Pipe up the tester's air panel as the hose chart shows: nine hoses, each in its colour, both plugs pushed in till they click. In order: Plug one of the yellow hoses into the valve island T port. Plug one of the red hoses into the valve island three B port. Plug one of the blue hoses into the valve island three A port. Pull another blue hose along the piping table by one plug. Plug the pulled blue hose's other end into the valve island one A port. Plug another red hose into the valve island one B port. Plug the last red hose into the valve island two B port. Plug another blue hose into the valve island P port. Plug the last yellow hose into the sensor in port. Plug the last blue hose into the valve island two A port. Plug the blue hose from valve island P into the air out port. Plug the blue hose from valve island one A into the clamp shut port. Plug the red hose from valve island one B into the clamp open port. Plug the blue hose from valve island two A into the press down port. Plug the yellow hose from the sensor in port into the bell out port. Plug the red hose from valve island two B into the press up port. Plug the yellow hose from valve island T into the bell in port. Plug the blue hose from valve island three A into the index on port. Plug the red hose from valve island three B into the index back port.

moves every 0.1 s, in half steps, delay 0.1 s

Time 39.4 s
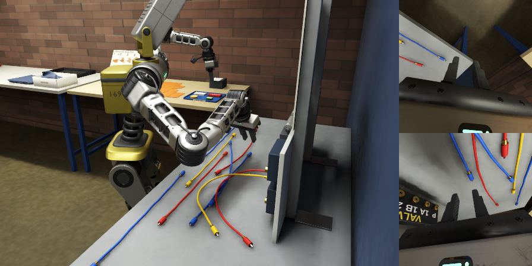C521 R548618534530587540420500560029e493589453 L516592666514599500501500600028e439529683

R509558542501480498500
R506560526
R505548515
R503528505500500500500
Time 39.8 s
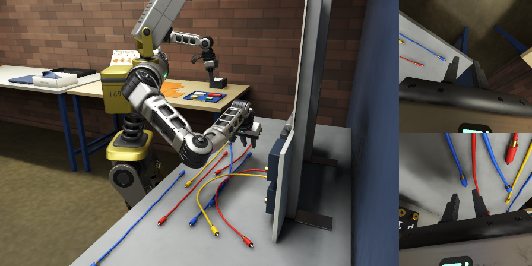C521 R550631542525587543413500550029e496596460 L516592666514599500501500600028e439529683

R502508501
hold
hold
R498510499500500500494
R497522497
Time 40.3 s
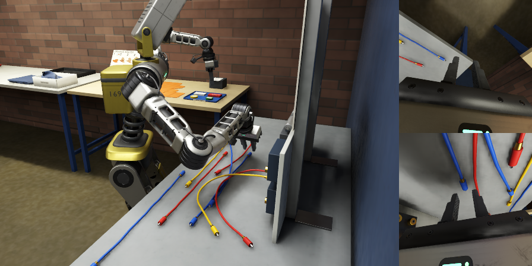C521 R550632543525586544413500550029e495596460 L516592666514599500501500600028e439529683

R497528497
R498526499
R498522499
R500514500
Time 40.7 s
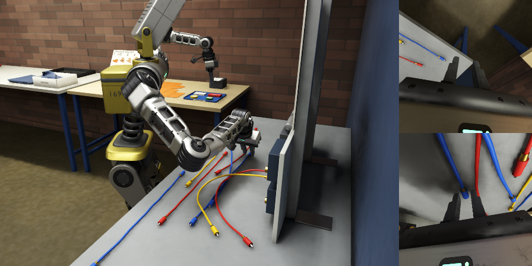C521 R549638542525587544413500549023e494598460 L516592666514599500501500600028e439529683

R500506500
R500504500
hold
R500502500500500500478
